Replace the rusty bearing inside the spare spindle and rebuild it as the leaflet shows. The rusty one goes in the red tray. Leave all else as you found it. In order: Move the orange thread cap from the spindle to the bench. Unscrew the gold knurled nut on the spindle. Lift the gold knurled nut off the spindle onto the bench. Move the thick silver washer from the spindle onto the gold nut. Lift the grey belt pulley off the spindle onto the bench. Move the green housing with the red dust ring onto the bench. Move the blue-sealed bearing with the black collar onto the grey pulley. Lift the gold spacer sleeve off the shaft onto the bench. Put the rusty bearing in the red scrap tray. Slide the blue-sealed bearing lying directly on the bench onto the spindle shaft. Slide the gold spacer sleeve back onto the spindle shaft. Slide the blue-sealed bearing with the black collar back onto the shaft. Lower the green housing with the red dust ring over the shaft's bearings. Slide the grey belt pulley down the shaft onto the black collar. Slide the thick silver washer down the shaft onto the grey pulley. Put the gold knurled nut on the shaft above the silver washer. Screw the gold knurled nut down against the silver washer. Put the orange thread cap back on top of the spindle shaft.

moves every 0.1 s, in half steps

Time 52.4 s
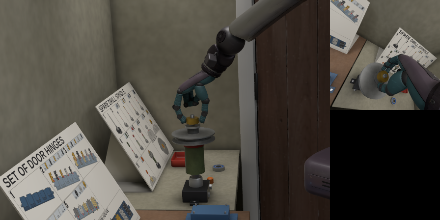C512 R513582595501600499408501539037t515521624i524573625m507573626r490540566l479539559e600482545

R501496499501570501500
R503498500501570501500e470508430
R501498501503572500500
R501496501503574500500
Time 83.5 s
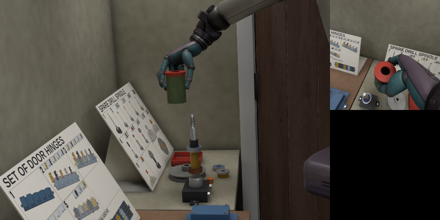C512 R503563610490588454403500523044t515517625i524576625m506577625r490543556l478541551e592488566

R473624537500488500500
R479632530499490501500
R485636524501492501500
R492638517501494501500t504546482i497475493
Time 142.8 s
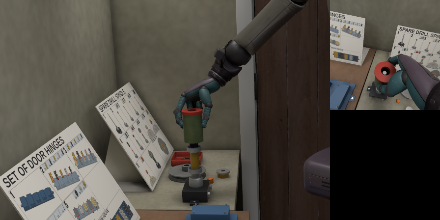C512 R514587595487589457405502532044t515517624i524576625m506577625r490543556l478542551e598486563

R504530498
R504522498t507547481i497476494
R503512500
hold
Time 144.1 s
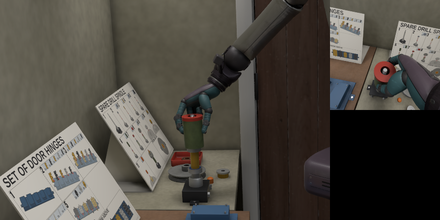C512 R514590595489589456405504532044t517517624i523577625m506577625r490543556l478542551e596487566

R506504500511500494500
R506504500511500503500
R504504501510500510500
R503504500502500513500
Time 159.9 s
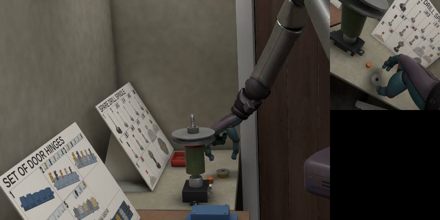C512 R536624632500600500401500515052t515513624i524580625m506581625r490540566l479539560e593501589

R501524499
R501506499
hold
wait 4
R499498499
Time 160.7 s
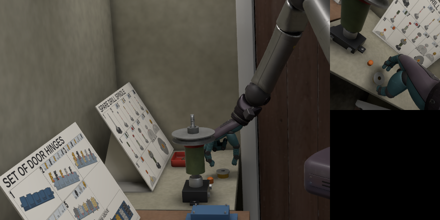C512 R536627632500600500401500515052t515513624i524580625m506581625r490540566l479539560e593502591

hold
hold
hold
hold
R503512500
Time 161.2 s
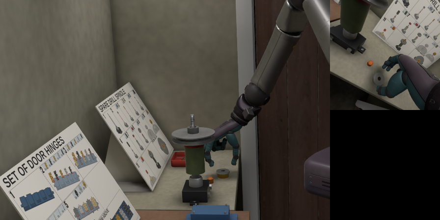C512 R536627632500600500401500515052t515513624i524580625m506581625r490540566l479539560e593502591

R503524500
R503536500
R503536500
R501524499
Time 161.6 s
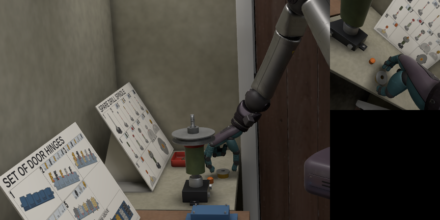C512 R536633632500600500401500515052t515513624i524580625m506581625r490540566l479539560e593505595

R501512499
hold
hold
hold
Rt500506500i500494500m500494500
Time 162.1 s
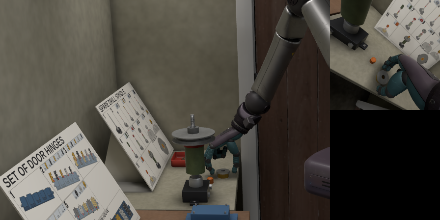C512 R536634632500600500401500515052t515513624i524580625m506580625r490540566l479539560e593507596

R503498500t500512500i500488500m500488500
Rt500512500i500489500m500488500
Rt500502500i499499500m500499500
Rt501505499i499500499m500500499r500500498l500500498
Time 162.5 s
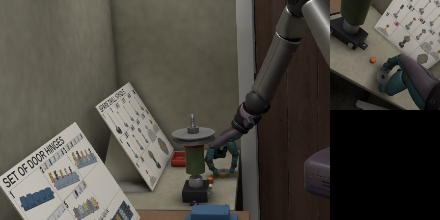C512 R536634632500600500401500515037t515520624i524572625m506572625r490540566l479539560e593506596

Rt501510498i499498499m500498498r500500497
Ri500496499r500500497l501500497
Rt500509499i500494500m500494499r500500497
Ri500494499r500500497l501501497
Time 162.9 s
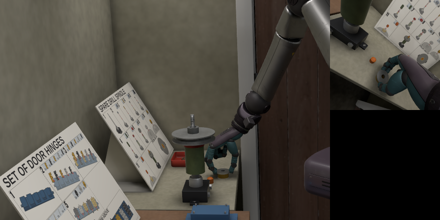C512 R536634632500600500401500515034t515523624i524571625m506572625r490540562l479539556e593506596

R501494499t500509498i499493499r500500497
R501478499t501511498m500494499r500500497l500500498
R503454497r500501497l500500498
R498420493
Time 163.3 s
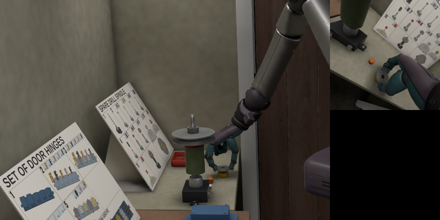C512 R536629632500600500401500515034t515522624i524571625m507571625r491541558l479540553e593505594

R495390487500498500500r500501498l500501498
R490370479500496500500
R485360469500494500500
R478360459500494500500r499501499l500501499
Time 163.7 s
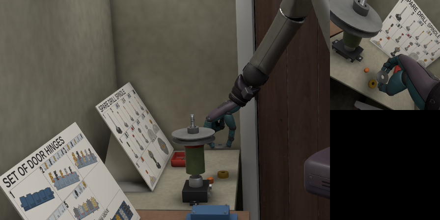C512 R534609629500600500401500513034t515522624i524571625m507571625r491541557l479541552e594494580

R472364451500492500500
R466372440500490500500
R460378429499488499500
R453392416499488499500
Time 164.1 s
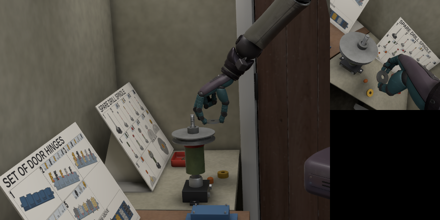C512 R528587619500600500400500508034t515522624i524571625m507571625r490542556l478541551e598486564

R446406406499488499500
R440428395499488501500
R438446394499488501500
R447468405499490501500
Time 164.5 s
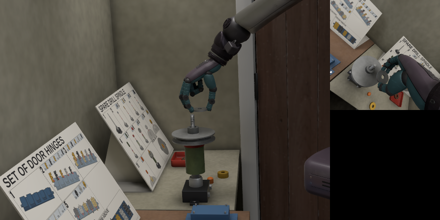C512 R518576602500600500400500501034t515522624i524571625m507571625r490542556l478541551e602483553

R459482425500492500500
R475492454
hold
R498496493
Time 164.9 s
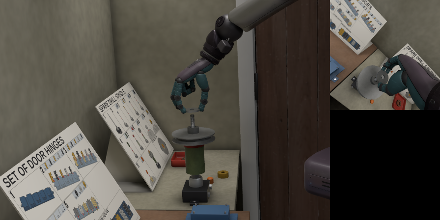C512 R513575595500600500400500498034t515522624i524571625m507571625r490542556l478541551e603482551

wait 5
R504498501
hold
hold
hold
R503506500
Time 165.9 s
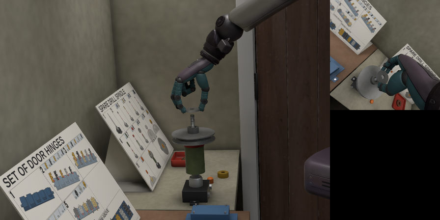C512 R513574595500600500400500498034t515522624i524571625m507571625r490542556l478541551e603482551

R503514500
R503522500
R503522500
hold
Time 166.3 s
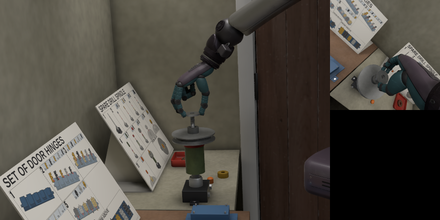C512 R513578595500600500400500498034t515522624i524571625m507571625r490542556l478541551e602482552

hold
hold
hold
R503514500
R503528500e483504506
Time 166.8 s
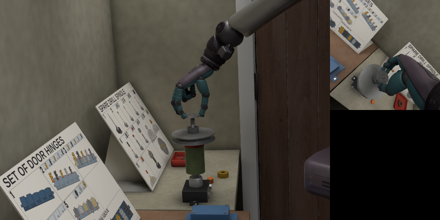C512 R513579595500600500400500498034t515522624i524571625m507571625r490542556l478541551e601483552

R503542500
R504542498
R503530500
hold
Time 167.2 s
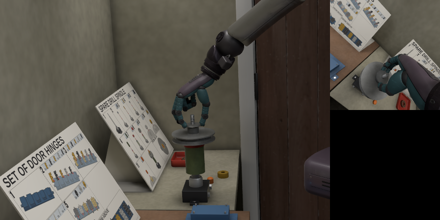C512 R513586595500600500400500498034t515522624i524571625m507571625r490542556l478541551e598484554

hold
hold
Rt501509498i500496499m499496498r500501500
R503498500500498500500t500503500i500499500m500498500
Rt500499500i500501500m500501500r500499500
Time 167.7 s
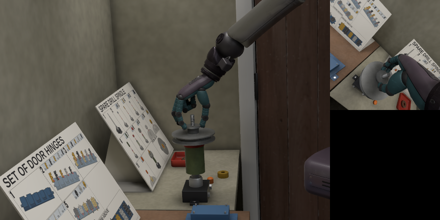C512 R513586595500600500400500498035t515521624i524571625m506571625r490543556l478541551e598484555

R503496500t500497500i500503500m501503500r500499500
R504480498t500495500i500505500m500505500
R506456503500502500500t500492500i500508500m500509500r500500503l500500503
R512428511t500494500m500506500r500499504l500499503
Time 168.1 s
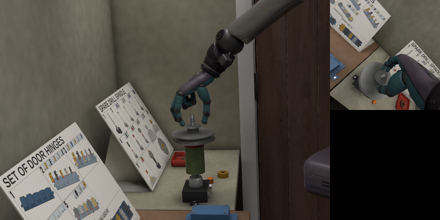C512 R514582595500600500400500498049t515515624i524578625m506579625r490541558l478541553e599483554

R519416526500506500500r500499507l501498506
R532446550500508500500
R547490573500510500500r500500504l500500503
R554540585500512500500r500500502l500500502
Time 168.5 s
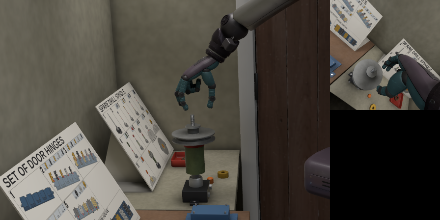C512 R519575604500600500400500502052t514513624i524580625m507580625r490540564l478540558e603482551

R557572591500512500500r500500502
R559592589500512500500
R557600588500512500500l500500501
R554606582501510501500
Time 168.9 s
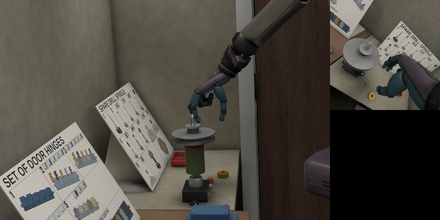C512 R528590618500600500400500509052t514513624i524580625m507580625r490540566l478539559e598485561

R550610578501510501500
R544618567501508501500
R538624556500508500500e477554597
R529630542500506500500e480560599
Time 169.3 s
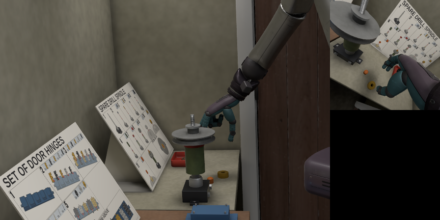C512 R534610630500600500401500514052t514513624i524580625m507580625r490540566l478539560e595492577

R520628528e485564597
R513610515e493560582
R507584507501502501500e499548562
R504550501e501530537
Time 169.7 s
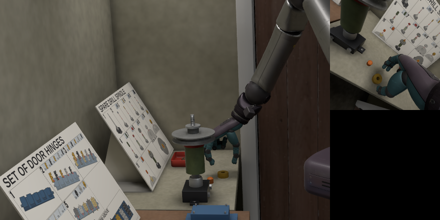C512 R536627633500600500401500515052t514513624i524580625m507580625r490540566l478539560e593502591

Re500514520
hold
hold
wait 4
R499498499
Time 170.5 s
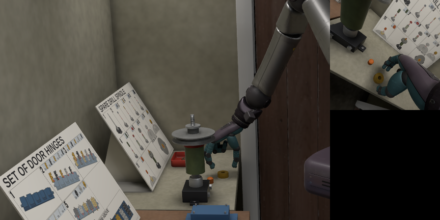C512 R536629633500600500401500515052t514513624i524580625m507580625r490540566l478539560e593504593

hold
hold
hold
hold
R501512499t501503500i500499500m500499500
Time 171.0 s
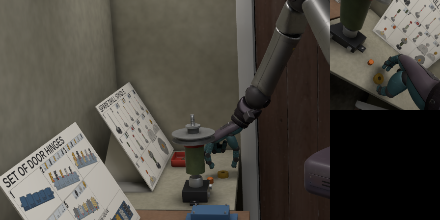C512 R536629633500600500401500515052t515513624i524580625m507580625r490540566l478539560e593504593

R501524499t501507500i499497500m500497500r500500499l501500499
R501534499t500502500i500499500m500499500r500499500l501500500
R503536500t500505500i500497500m500497500r500500499l500500499
R501524499t500501500i500499500m500499500r500500501l500499500
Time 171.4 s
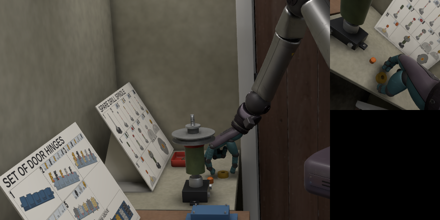C512 R536635632500600500401500515044t515518624i524577625m507577625r490540565l479539559e593507597

R501514499t500506499i500497500m500497499r500500499l500500499
Rt500499500i500499500m500499500r500500501l500500501
hold
hold
R504498498t500504500i500494500m500494500
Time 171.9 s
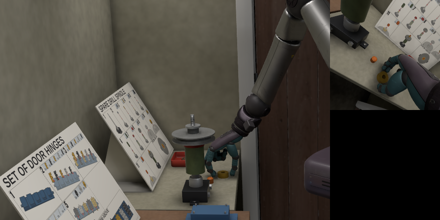C512 R536636632500600500401500515043t515518624i524576625m507576625r490540566l478539560e593508598

Ri500490500m500490500
Rt500505500i500495500m500495500
Rt500504500i500495500m500495500
Rt500504500m499500500
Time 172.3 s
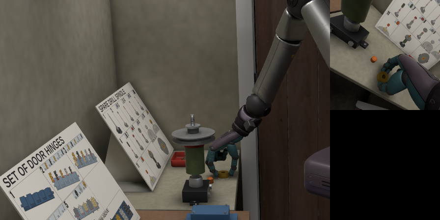C512 R536636632500600500401500515029t515524624i524568626m506568626r490540566l478539560e593508598

Rt500504500
Rt500505499m500497499r500500499l500500499
R503494500t501513496i499494498m500492497r500500497l501500497
R501478499500498500500t501517495i499491497m500491497
R500452497500494500500r500500497l501501497
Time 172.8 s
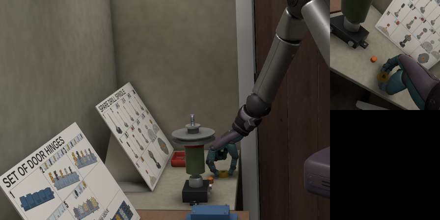C512 R536635632500600500401500515025t515526624i524566625m506567625r490540564l479539557e593507597

R496416493500482500500i499491498m500491497r500500497
R493386485500468500500r500500497l500500498
R488366478500448500500t502519495i498491498m500490497r500500497l500500498
R485358469500430500500t502521494i498490497m500489496r500500497l500500498
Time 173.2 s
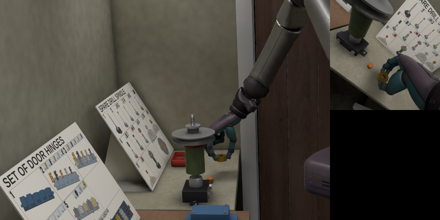C512 R535619631499600500400499500025t515526624i524565625m506567625r490540561l479540555e593499587

R482358464499412499500t503524493i498489497m499488496l500501498e499470452
R481358459500400497500t503523493r500501498l500501498e495484468
R478358457500390497500t502522494m499489496r500501498l500501498e487494482
R476360452499384499500t502519494i499490497m500490496
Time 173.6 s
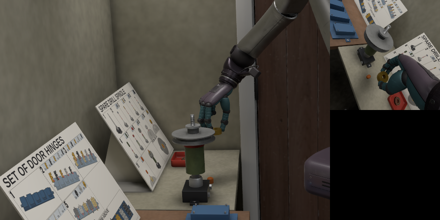C512 R531596624499600501414500449024t515526624i524565625m505566625r490541558l478541552e593495580

R471366447499378499500t502517495i499491497m500491497r499501499l500501499
R465380439499374499500t501515496i499493498m500493497
R457400429499370499500t501513496r500501499
R453424419499368499500t501513497m500493498r500502499
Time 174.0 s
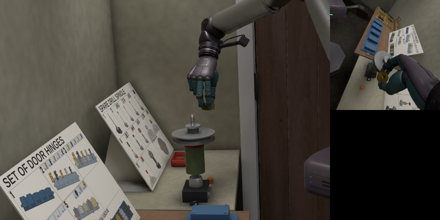C512 R525575615500600501468501405025t515526624i524565625m506566625r490542557l478542551e588497581

R446456409499368499500t501515496
R443484404499374499500t502520494i498491497m500491496e416538486
R449506412497396500500t502521494m500490496e422534481
R459518430497422500500i499490497
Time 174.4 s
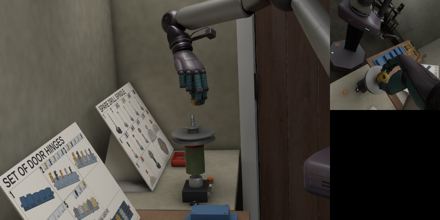C512 R516571600500600501537501407025t515526624i523565625m506566625r490543556l478542551e576502579

R478516457499454499500t502523493i499489497m500489496
R491508478
hold
hold
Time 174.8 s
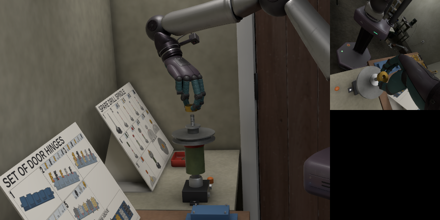C512 R513573595501600500555500417024t515526624i524565625m506566625r490543556l478542551e572504578

Rt502521494i498490497
R503498500499500501500t502520495m500490497
Rt502519495i498491498m500491497
Rt502518495i499492498
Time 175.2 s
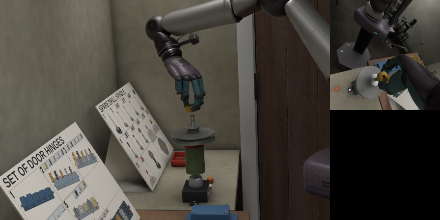C512 R513573595500600500555500417025t515526624i524565625m506566625r490543556l478542551e572504578

Rt501515496i499492498m499492497
Rt501513497i499494498m499493498
Rt501511498m500494498
Rt501510498i499495499
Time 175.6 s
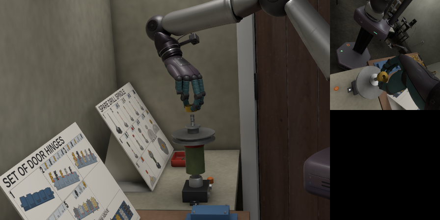C512 R513573595500600500555500417025t515525624i524565625m506566626r490543556l478542551e572504578

R506498500m500495498
hold
Rt501509498i499496499
R503498500m500496499
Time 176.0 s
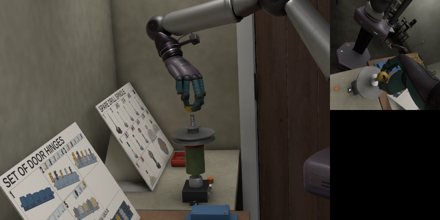C512 R513573595500600500555500417026t515525625i524565626m506566625r490543556l478542551e572504578

Rt501508498
Rt501509498
R503502500t501510498m500495498
R504510498t501512497i499494498m500494497
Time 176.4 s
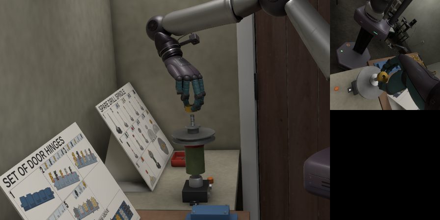C512 R513573595500600500555500417026t516525624i524566626m506567626r490543556l478542551e572504578

R504518498t501513497
R504522498t501514497i499494498m500493498
R504518498t501518495i499492498m500492497
Rt502520495i499491498m500490497
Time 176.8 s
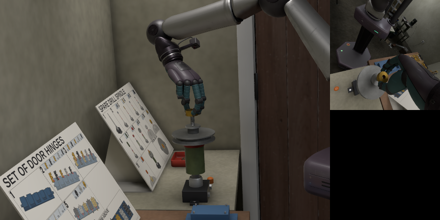C512 R513576595500600500555500417025t516525624i524565625m506566625r490543556l478542551e571504578

R504504498
R503500500t501518495m500491497
Rt501515496i499492498m499492497
R503498500t501511497i499494498m499494497
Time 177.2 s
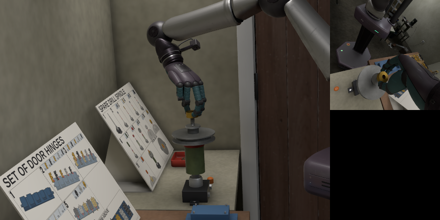C512 R513577595500600500555500417025t516526624i524565626m506566626r490543556l478542551e571505578

R503502500t500507499i499496499m500496499
R503516500t500503500i500499500m501499500
R503532500500502500500t500501500i500501500m501500500
R503530500500512500500
